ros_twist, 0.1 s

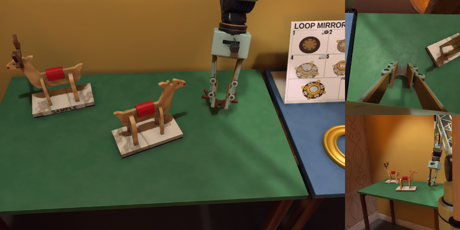R 485 -621 77, 12 39 -91, 98 -22 3, 34. Camera 713 158 856, -5 -68 -73, -100 7 1

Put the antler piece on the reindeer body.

twist: {linear: {x: 0.017, y: 0.001, z: 0.093}, angular: {x: -0.32, y: -0.41, z: 0.45}}
gripper: {position: 0.025}
